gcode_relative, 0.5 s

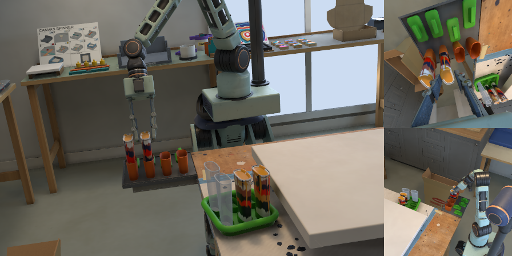R 360 -380 143, 50 -3 -87, 6 100 0, 40. Base. Camera 1758 -414 632, -94 13 -33, 17 98 -10

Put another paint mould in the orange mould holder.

G91 G1 X1.0 Y0.1 Z15.9
